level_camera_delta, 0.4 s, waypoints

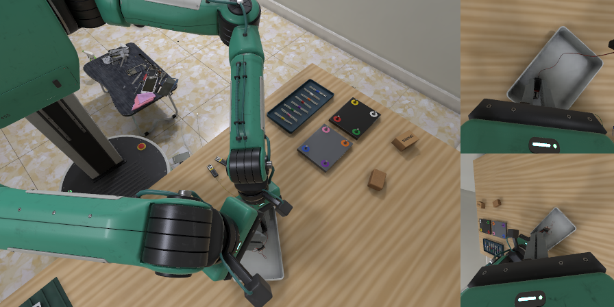R 42 476 104, 50 85 16, -47 42 -78, 2. L 73 663 181, 21 92 -34, -85 0 -53, 14. Camera 691, -1 86 51, 100 1 0

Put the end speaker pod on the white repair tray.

R500510500500500500498 L500510499500500500486
